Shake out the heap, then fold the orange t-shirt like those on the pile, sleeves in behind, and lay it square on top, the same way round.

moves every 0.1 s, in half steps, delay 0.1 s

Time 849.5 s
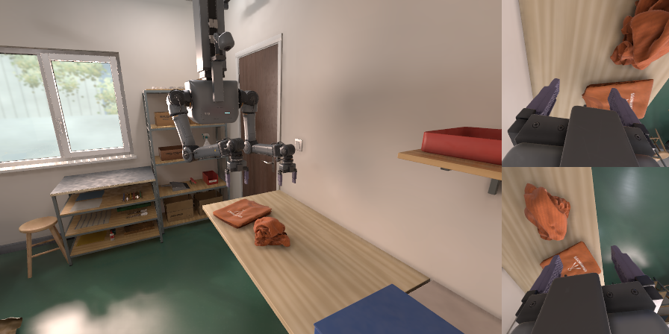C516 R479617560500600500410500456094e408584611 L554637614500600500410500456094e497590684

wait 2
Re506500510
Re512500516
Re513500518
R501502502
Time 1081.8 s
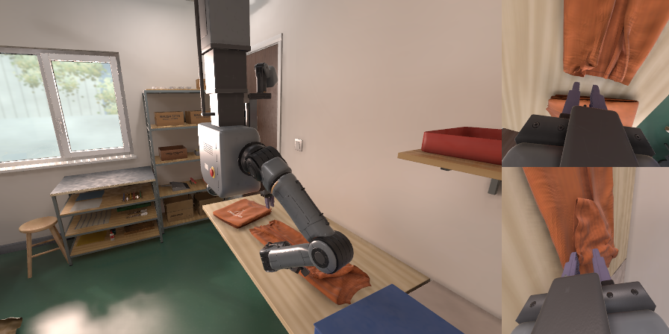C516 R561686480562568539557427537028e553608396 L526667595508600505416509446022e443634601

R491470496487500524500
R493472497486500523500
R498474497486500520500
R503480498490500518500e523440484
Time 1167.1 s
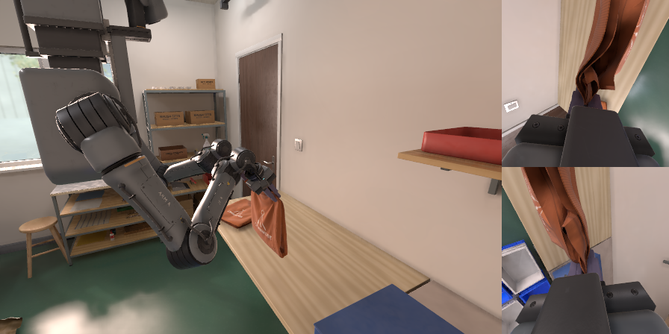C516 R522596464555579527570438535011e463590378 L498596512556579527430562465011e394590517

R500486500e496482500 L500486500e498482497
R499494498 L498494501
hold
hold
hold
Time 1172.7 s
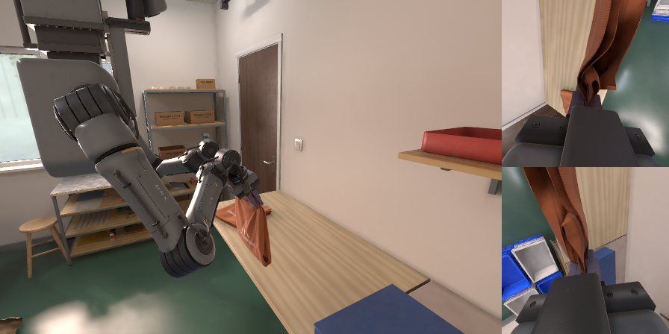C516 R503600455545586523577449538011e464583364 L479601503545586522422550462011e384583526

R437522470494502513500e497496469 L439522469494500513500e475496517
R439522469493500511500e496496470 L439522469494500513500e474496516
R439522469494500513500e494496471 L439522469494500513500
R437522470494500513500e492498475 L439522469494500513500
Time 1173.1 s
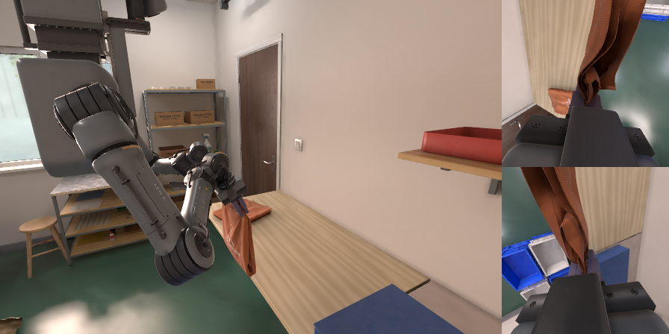C516 R490605448538591518582458540011e464582357 L466605496538591518419542460011e379582531

R437522470494500513500e492500475 L439522469494500513500
R437522470494500513500e490500476 L436520469494500513500
R439522469494500513500e488500477 L439520469494500513500
R437520470494500513500e488500477 L439520469493500511500
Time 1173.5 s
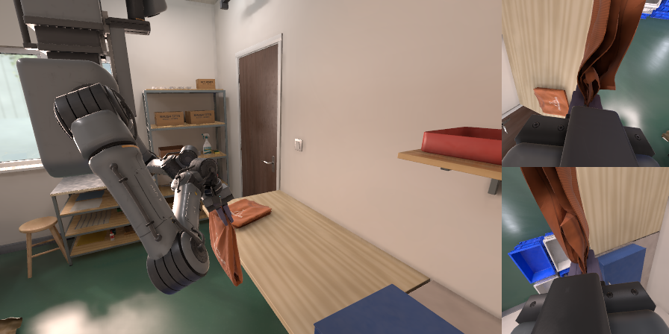C516 R476610441529594514585467541011e463581352 L452610490529595515415532458011e374581534

R439520469494500513500e487500480 L437520470493500511500
R437520470494500513500 L437520470494500513500
R440520471493498511500 L440520471494500513500
R453516477495498510500 L452516475495500510500
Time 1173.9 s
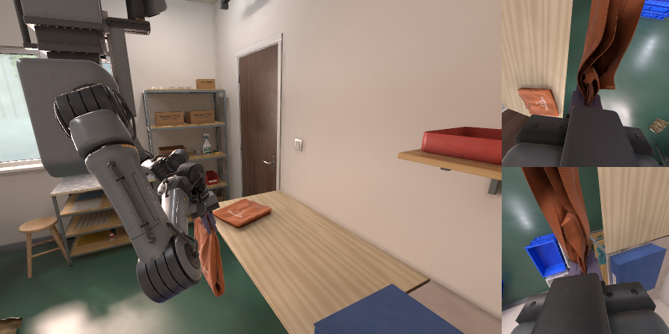C516 R462615435521597510588477542011e460581347 L439615483521597510413523457011e368581534

R467510485498500508500 L468510482497500507500
R483504492 L486504492498500504500
R496502498498500501500
R500500500 L500500500
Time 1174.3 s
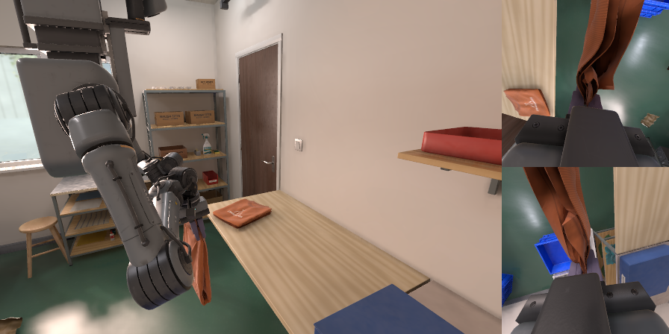C516 R455617431515598508588482543011e457581344 L431617479515599508412517456011e364581534

hold
hold
hold
hold
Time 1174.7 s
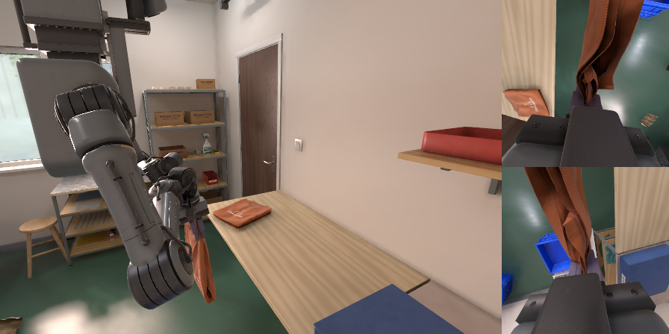C516 R455617431516598508588483543011e458581344 L431617479515599507412517456011e364581534

B502502501
B506506503
B512512506
B517518509
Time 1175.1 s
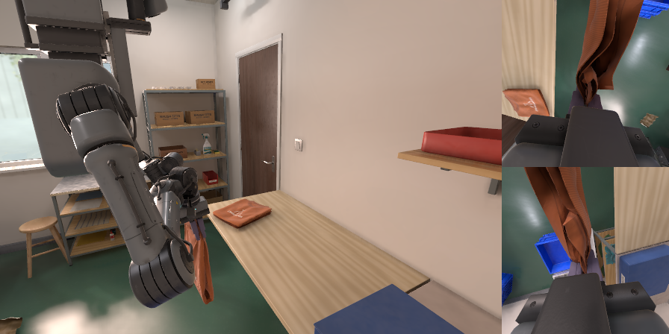C516 R455617432516598508588483544011e458581346 L431617480515599507412517456011e364581535

B522523511
B527528514
B532532516
B536537518
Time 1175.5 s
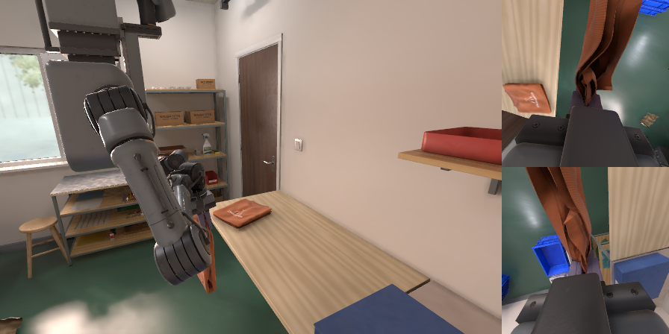C516 R459617448515598508587483547011e465581361 L433617495515599508413517453011e364581547

B539541520
B542544522
B544546523
B546548524
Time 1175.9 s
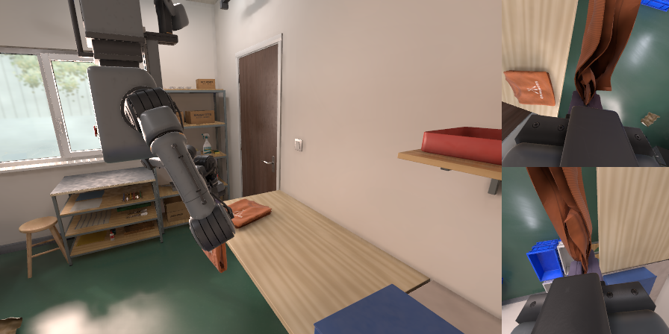C516 R464617476515598509584483552011e476581390 L436617521515599509416517448011e364581570

B547550525
B548551525
B548551525
B548550525
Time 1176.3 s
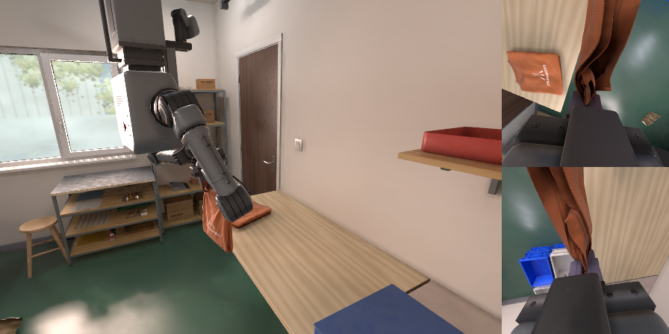C516 R469617511514598510580483558011e487581426 L437617554514599510421517442011e361581597

B547549525
B545548524
B543545522
B540542521
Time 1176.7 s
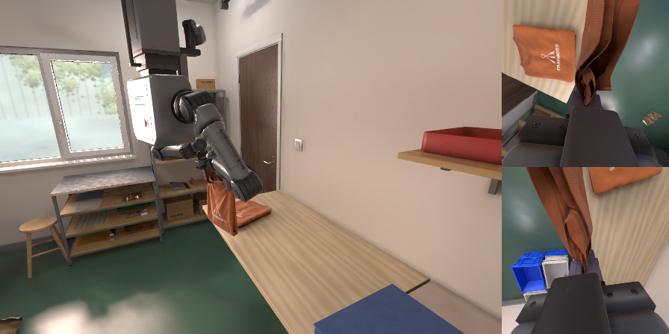C516 R471617546513598511575483564011e495581462 L436617587513599511425517436011e357581623

B536538519
B533534517
B529530515
B524525513
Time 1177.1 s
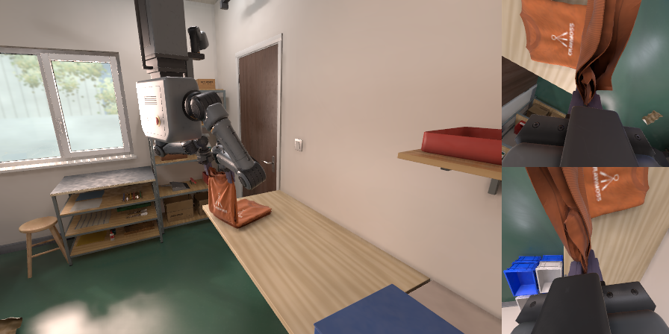C516 R470617574512599512571483568011e499581492 L433617612512599512429517431010e352581644

B519520510
B514514507
B509509504
hold
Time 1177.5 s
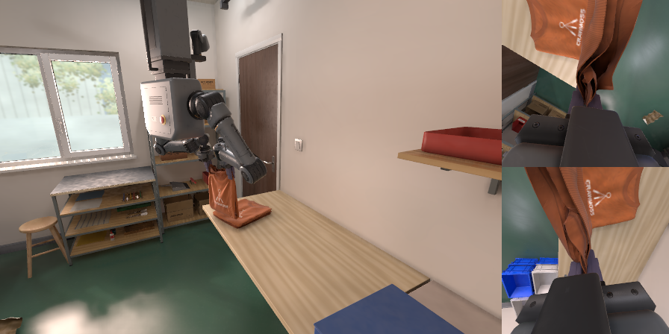C516 R469617589512599512569483570011e501581508 L430617626512599512431517429010e349581655

hold
hold
hold
hold
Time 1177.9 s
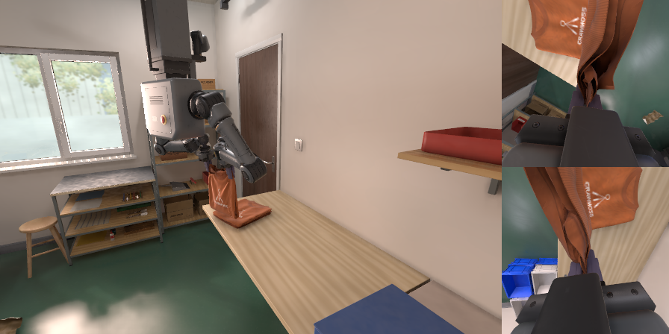C516 R469617590512599512569483570011e501581509 L430617627512599512432517429010e349581656

hold
hold
hold
hold
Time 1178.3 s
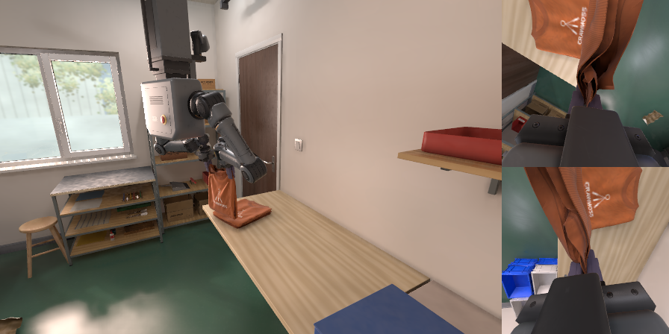C516 R469617590512599512569483570011e501581509 L430617627512599512432517429010e349581656

hold
hold
hold
hold
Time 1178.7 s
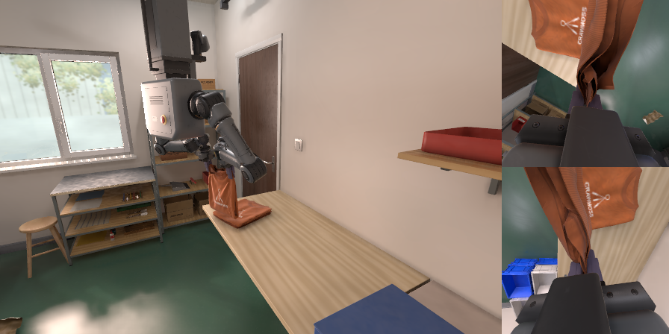C516 R469617590512599512569483570011e501581509 L430617627512599512432517429010e349581656

hold
hold
R500500500
R503506501 L503506501
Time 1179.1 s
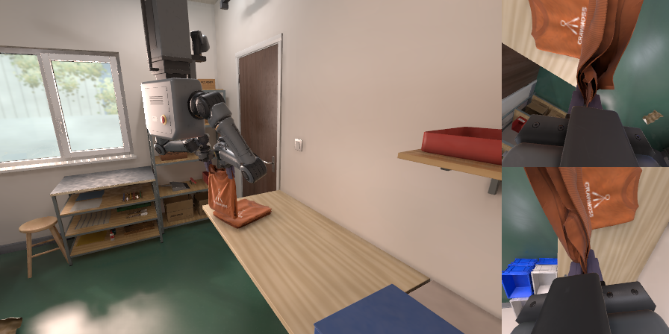C516 R469617590512599512569483570011e501581509 L430617627512599512432517429010e349581656

R506514501498500501500 L507514503498500501500
R511524503497500502500 L509524504
R512532504 L513532506498500501500
R512536504498498504500 L511536507498500504500
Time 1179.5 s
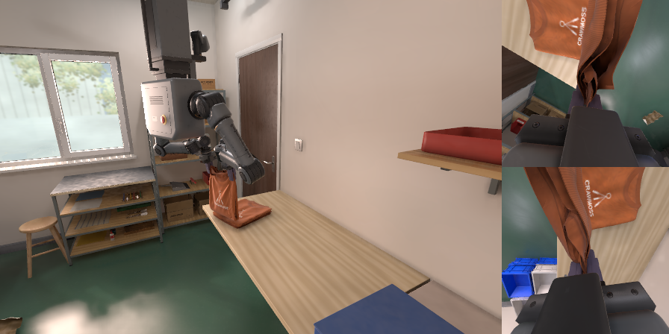C516 R471621591511599511569485571011e499582508 L432621628511599511431516429010e349583654

R513536506 L511536507498500504500
R512534509497500502500 L511536510498500504500
R512534512497500502500 L511534510497500502500
R513530513494500506500 L513528513495500503500
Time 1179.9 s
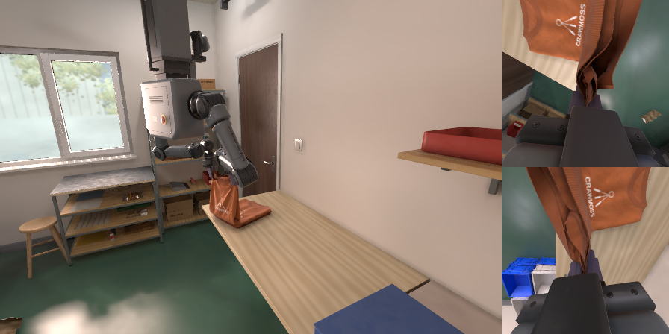C516 R473629592509599509569488571011e491586507 L434629630508599509431512429010e350587647

R513524513493500507500 L515524517493498507500
R519518519493500507500 L519520519494498509500
R523518521493500507500 L521518520493500507500e534512479
R524518523493500507500e483512537 L524516523493500507500e538512481
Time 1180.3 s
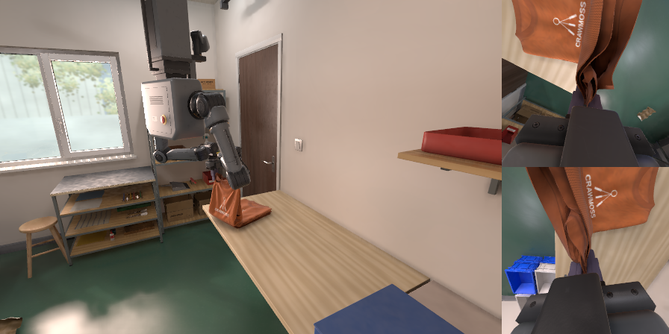C516 R477634596503600504570495571011e483590511 L438635633504600504430505428010e353591639

R525516525493500507500 L525516525493500507500
R527514525493500507500 L526516527493500507500
R525514525493498507500 L525516525491500508500
R525516525493498507500 L525516525492500510500
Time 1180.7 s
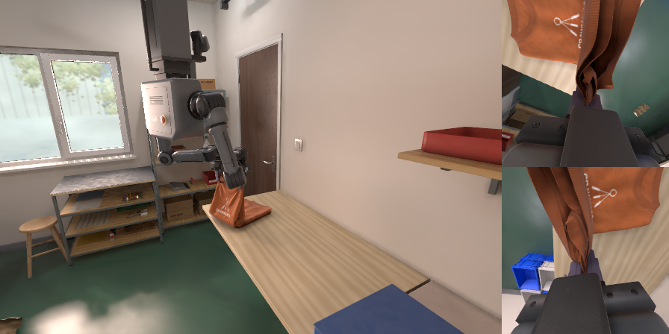C516 R482638601498600498570503572011e479593519 L443638639499600498430497428010e361593634

R525518525493500507500 L525516525494500509500
R521520522493500507500 L524518523494500506500
R520520521493500507500 L521522520494500506500
R521520520494500506500 L521522520494500506500
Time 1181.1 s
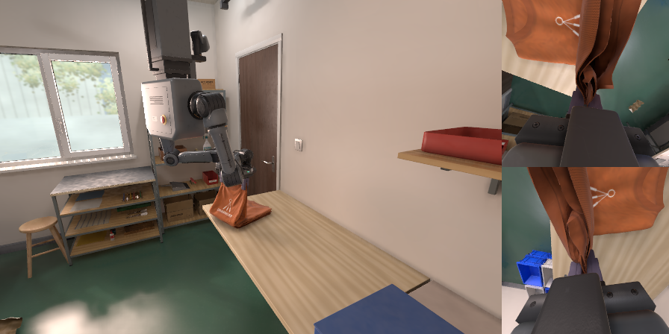C516 R487642606493599493569511571011e475594528 L449642644493599492431489429010e370594631

R523522521494500506500 L521520522494500506500
R521522520494500506500 L520522521494500506500
R520522521493500504500 L520524521494500506500
R521524520493500504500 L520524518494498506500
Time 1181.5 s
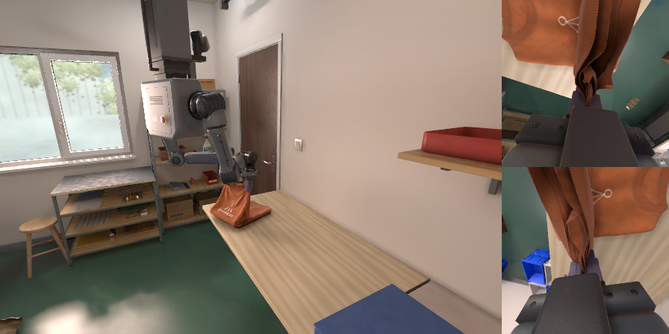C516 R492647611488599488569517571011e472594537 L453647649488599488431483430010e379594628

R521524520494500506500 L519524519494498506500
R519526519494500506500 L519524519494500506500
R518524517494500506500 L519524519494500506500
R514518515496500505500 L514520515496500505500
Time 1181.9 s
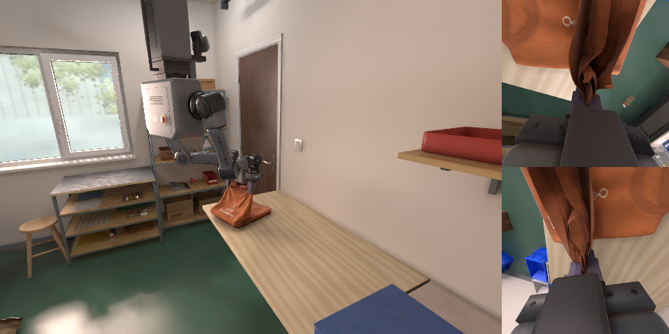C516 R496653615484597483568523570011e470592546 L457653653484597483432476430010e389592626

R511512510497500502500 L510514508
R504508502498500501500 L505506504498500501500
hold
R500500500 L500500500
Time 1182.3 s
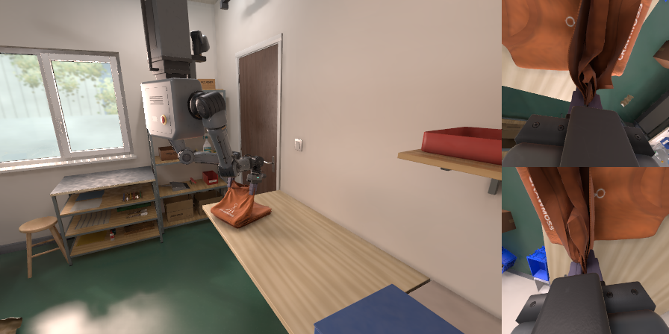C516 R498656617482597482567526569011e470591552 L459655655482597481433474431010e395590625

hold
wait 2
R500498500
R499498498
hold
